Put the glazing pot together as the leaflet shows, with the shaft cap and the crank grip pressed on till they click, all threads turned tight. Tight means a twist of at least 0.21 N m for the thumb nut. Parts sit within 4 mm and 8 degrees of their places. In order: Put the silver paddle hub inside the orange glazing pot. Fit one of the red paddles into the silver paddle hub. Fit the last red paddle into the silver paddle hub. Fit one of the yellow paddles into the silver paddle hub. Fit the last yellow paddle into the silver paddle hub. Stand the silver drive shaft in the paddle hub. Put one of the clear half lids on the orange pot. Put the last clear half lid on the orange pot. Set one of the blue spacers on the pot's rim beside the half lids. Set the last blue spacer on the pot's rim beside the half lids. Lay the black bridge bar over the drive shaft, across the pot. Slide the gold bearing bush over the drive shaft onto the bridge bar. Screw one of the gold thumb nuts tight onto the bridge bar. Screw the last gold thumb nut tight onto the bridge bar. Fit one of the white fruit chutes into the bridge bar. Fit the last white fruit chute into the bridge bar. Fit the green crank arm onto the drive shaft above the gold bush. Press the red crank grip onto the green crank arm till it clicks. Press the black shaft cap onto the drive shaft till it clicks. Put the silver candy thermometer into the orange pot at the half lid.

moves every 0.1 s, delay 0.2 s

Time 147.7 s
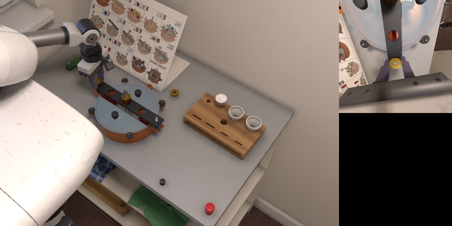C553 R439759480500600500429500430031e368679428

R500500500500559500500
R500500500500559500500
R500500500500559500500e499510501
R500500500500559500500
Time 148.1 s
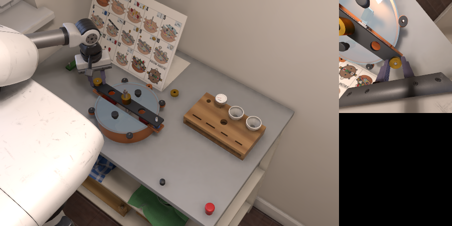C553 R439759480500600500400500504031e367682428

R500500500500559500500
R500500500500559500500
R500500500500559500500
R500500500500559500500
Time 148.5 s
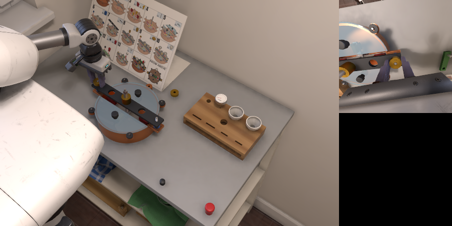C553 R439759480500600500435500576031e367686428

R500500500500559500500
R500500500500559500500
R500500500500559500500
R500500500500559500500
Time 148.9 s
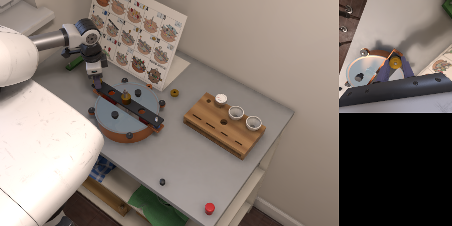C553 R439759480500600500501500600031e366688428

R500501500500559500500e500508501
R500501500500559500500
R500501500500559500500
R500501500500559500500
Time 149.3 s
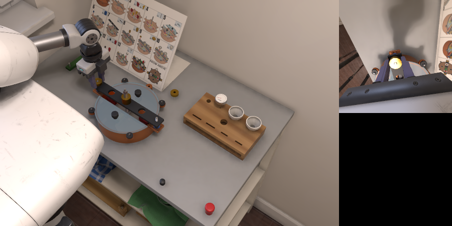C553 R439759480500600500580500560031e366690428

R500501500500559500500
R500500500500555500500
R500500500500537500500
hold
